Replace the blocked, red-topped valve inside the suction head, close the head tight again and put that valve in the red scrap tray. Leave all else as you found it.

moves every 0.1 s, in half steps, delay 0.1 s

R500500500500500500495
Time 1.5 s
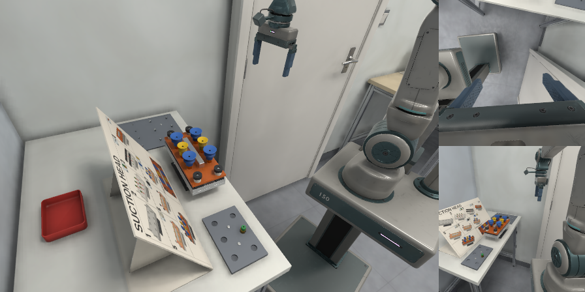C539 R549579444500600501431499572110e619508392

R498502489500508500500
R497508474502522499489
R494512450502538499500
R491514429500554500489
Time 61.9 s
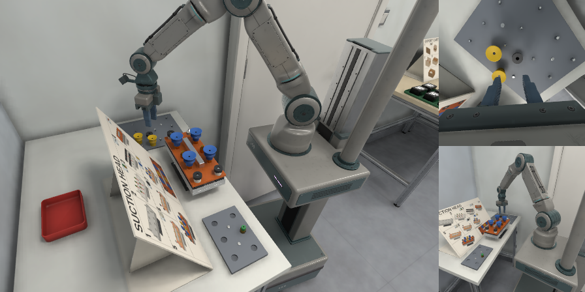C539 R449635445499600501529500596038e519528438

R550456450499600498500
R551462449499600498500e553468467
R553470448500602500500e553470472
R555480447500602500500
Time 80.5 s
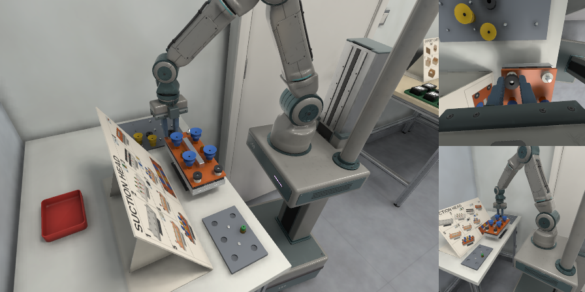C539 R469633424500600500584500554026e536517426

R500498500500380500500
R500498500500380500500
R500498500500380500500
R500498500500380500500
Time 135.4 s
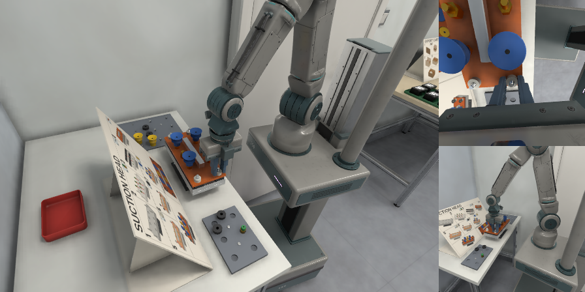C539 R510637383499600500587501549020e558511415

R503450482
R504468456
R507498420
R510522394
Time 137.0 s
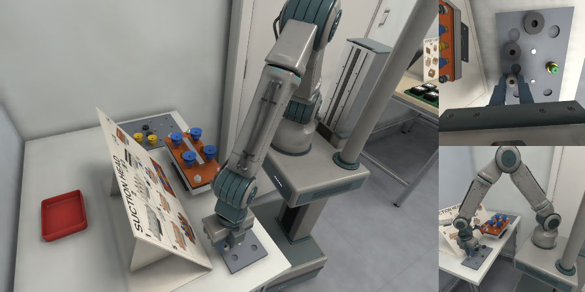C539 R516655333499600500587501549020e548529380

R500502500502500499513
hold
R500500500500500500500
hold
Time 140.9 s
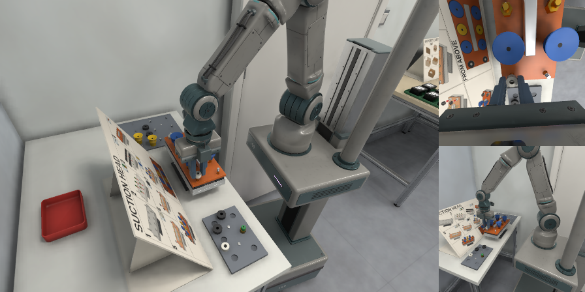C539 R496631375499600500587501549020e551514410

R538482446
R554502422
R566520411
R567532408
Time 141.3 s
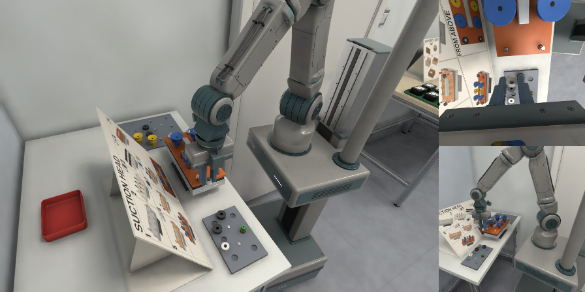C539 R505628362499600500587500549020e555513409

R566540411
R563544413
R560552416e493528440
R557560423
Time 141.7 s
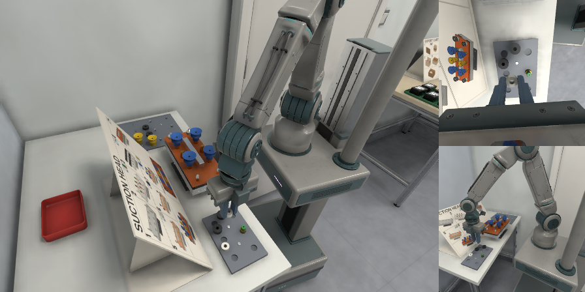C539 R518637343499600501587500549020e555517397

R545570439
R532572456
R515560478
R504542495
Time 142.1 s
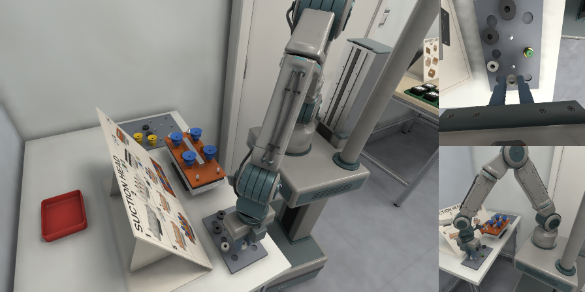C539 R527651331500600501587500549020e554525383

R499522503
hold
R500502500
hold
R500502500500500500513
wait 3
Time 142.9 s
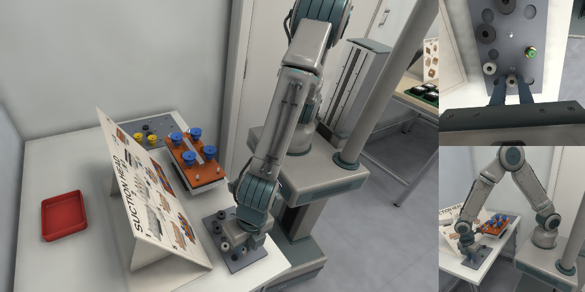C539 R527655331500600500587500549020e552528380

hold
hold
R500494500
R501466502
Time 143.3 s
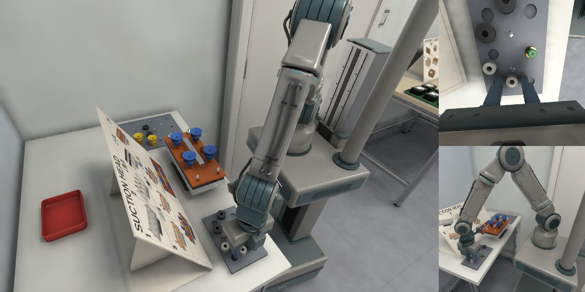C539 R527656331500600500587500549033e552528380

R499434503
R493404511
R487388521
R477384536
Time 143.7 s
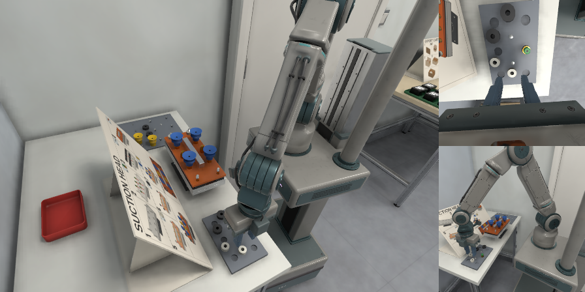C539 R526640333499600500587501549033e556522387

R467390551
R456404567
R449416579
R445432588
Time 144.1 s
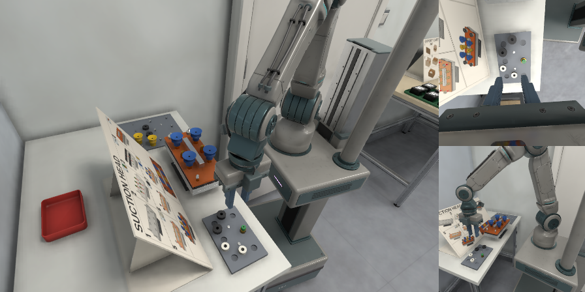C539 R519618345499600500587501549033e561513404

R441444594
R438458601
R436470604
R434484605
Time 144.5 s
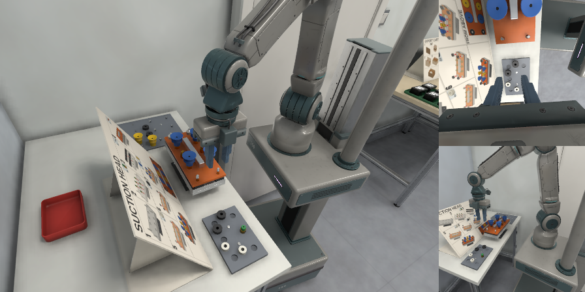C539 R506607365499600500587501549033e564510417

R432494606
R432504606
R434512605
R436524604
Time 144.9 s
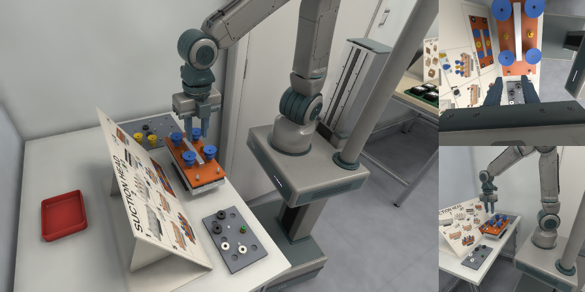C539 R492606388500600500587500549033e563509423

R435534603
R437546599
R440554595
R445566588
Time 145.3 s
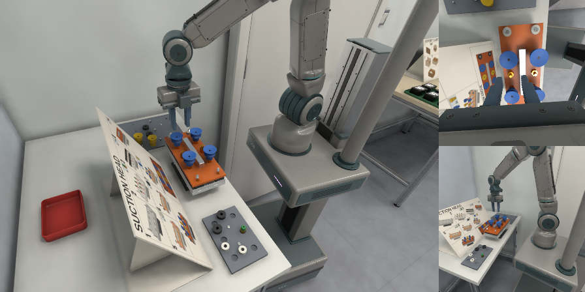C539 R479614409500600500587500549033e555511422

R452572577
R466564557
R481546534
R492524514
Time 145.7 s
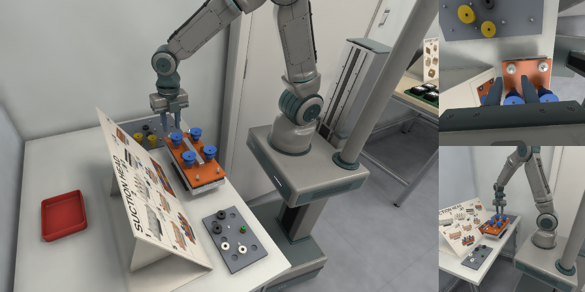C539 R470628423500600500587500549033e541516421

hold
hold
hold
R500514500
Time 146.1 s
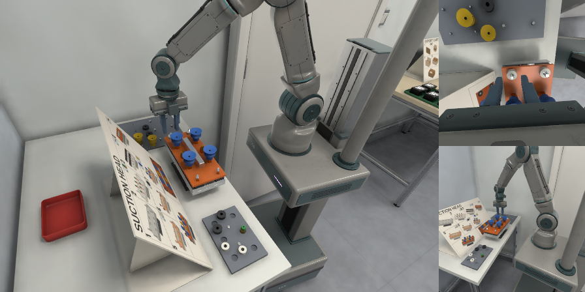C539 R469630424500600500587500549033e538517420

R500530500
R500534500
R498528501
R501516502
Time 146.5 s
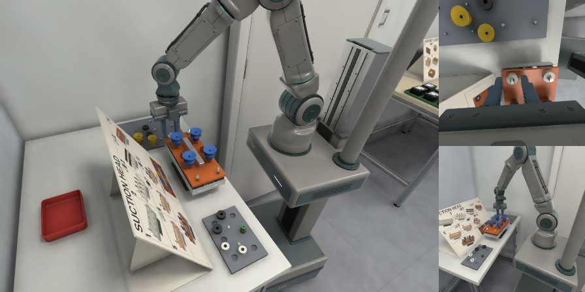C539 R469635424500600500587500549033e536518420

hold
hold
R500498500500500500467
R500500500
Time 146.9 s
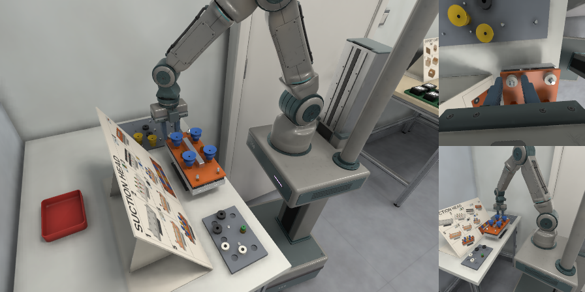C539 R469637424499600500587500549027e534519419

hold
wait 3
R500478500
R497456499
R488446503
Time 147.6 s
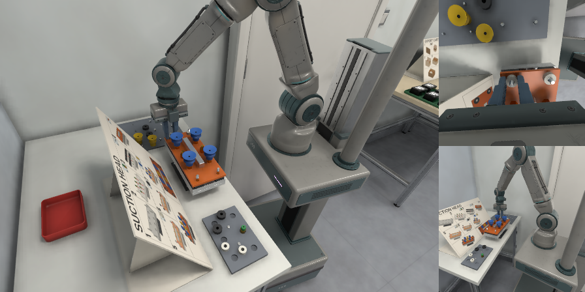C539 R469635424500600500587500549020e535519420

R471454505
R437474511
R408494517
R394514520
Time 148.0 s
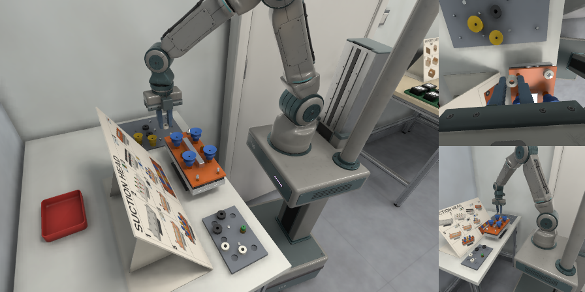C539 R463626425500600500587500549020e535518420

R392528521
R396540521
R400550519
R410566516
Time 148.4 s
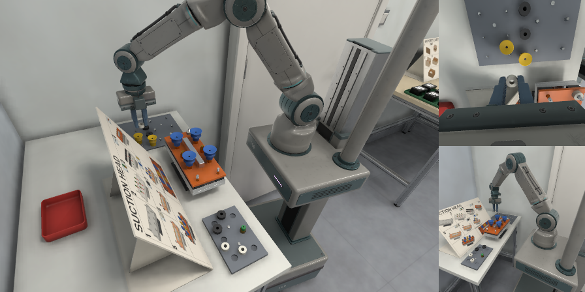C539 R440631430500600500587499549020e517531420

R422578513
R446584511
R467580507
R486564504
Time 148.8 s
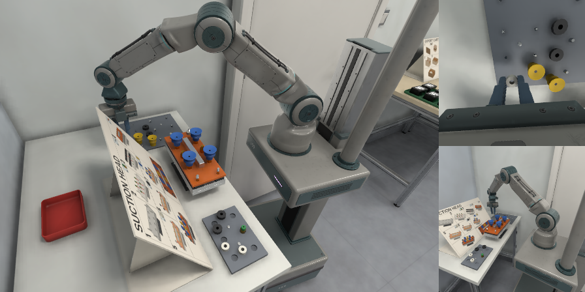C539 R424646433500600500587499549020e501547421

R496544500
R501522497
R502508499
hold
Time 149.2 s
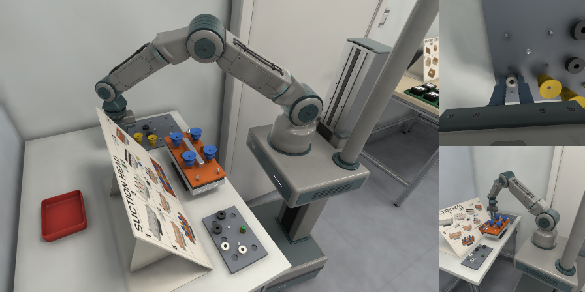C539 R422656433500600500587500549020e497553421

hold
R500502500500500500513
hold
hold
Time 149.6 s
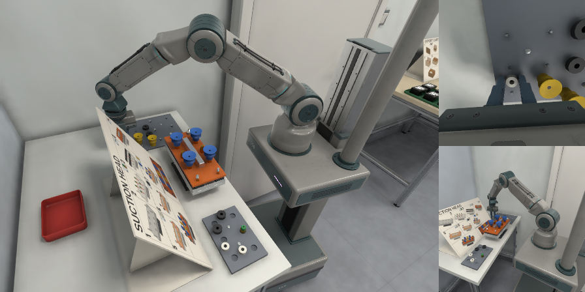C539 R422656433500600500587500549033e497553421

hold
R500482500
R502454499
R513424499
